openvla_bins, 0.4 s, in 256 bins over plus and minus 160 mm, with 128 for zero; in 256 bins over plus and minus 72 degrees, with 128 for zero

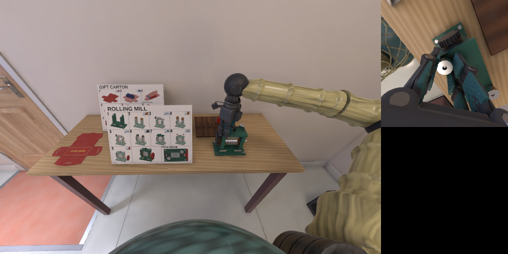R 171 22 622, 1 76 65, 72 -45 53, 23. Camera 1361, 0 -76 -65

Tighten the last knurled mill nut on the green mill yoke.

128 128 128 129 188 180 31
